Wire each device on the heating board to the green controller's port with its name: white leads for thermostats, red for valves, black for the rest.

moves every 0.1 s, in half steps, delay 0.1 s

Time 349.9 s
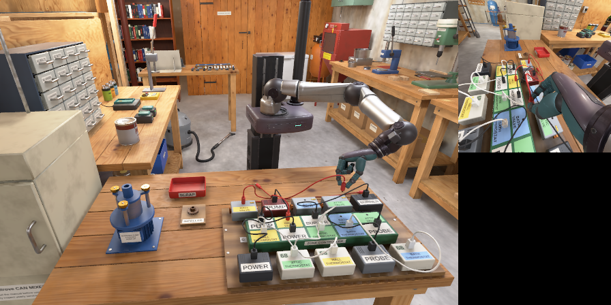C528 R592629434466584457413489548002t515535624i516558625m507545563r490543556l478542551e633579533

R496590479486488520500
R497568492492492510500
R496550499
R497528501
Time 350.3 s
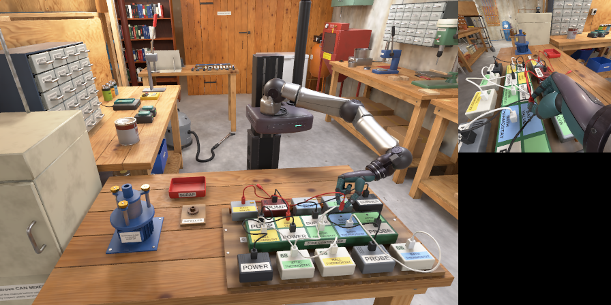C528 R592643429460575448411483543002t515535624i516558625m507545563r490543556l478542551e632598534

hold
hold
hold
hold
hold
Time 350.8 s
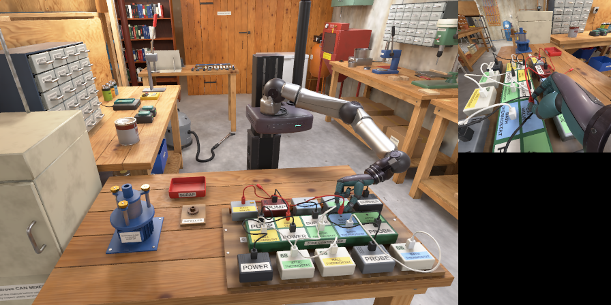C528 R592646429460575448411483543002t515535624i516558625m507545563r490543556l478542551e632600534

hold
R494502504494500489500
R489504506490500481500
R489508506490500481500
R491508505
R497508503
